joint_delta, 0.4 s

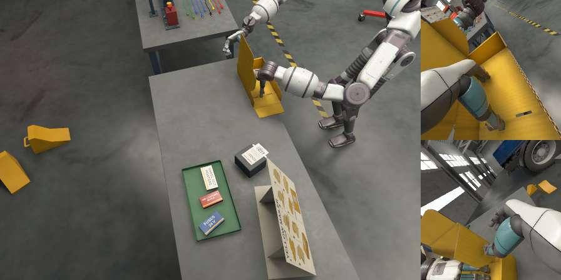R joints 71 49 -62 87 136 -13 6, 846 -143 944, 12 96 -25, 99 -12 1, 53, tips 19 23 153, 30 96 154, 6 96 155. L joints 72 30 -52 84 74 -65 -46, 779 57 820, 13 1 -99, -17 98 -1, 119, tips 23 13 151, 30 -130 153, 6 -130 154. Torso joints 469. Base. Camera 1248 1320 2149, -7 -58 -81, -97 22 -8

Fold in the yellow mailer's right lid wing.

R539498454514485529541505t504494501i500500500m500501500 L498496495490496501498488t503495501i500500500m501502502 B500500500
